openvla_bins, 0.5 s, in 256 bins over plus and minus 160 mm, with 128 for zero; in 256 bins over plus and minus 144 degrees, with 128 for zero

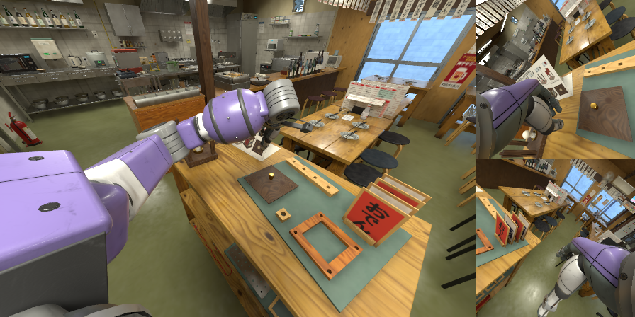R 504 190 83, 0 80 60, 65 -46 61, 96, tips 15 -12 123, 21 106 124, 4 106 125, -13 107 122. L 92 -47 556, -24 70 68, -30 61 -73, 13, tips 15 -33 124, 24 -61 125, 6 -61 125, -10 -40 66. Base. Head 40 37. Camera 555, 0 -80 -60

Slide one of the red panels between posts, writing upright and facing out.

128 128 128 128 128 128 255 128 128 128 128 128 128 128 128 128 128 128 128 209 160 95 130 135 138 40 128 128 128 128 128 128 128 128 128 128 128 128 128 128 128 128 128
